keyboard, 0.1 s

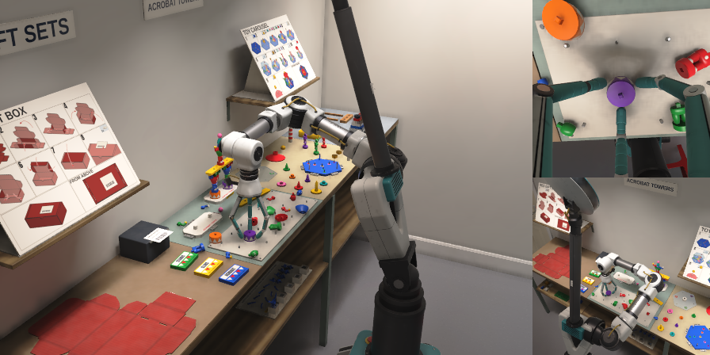R -52 981 1767, 0 100 0, 86 0 51, 47, tips 0 -30 200, 26 15 200, -26 15 199. Camera 1002, 0 40 91, 100 0 0

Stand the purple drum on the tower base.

-
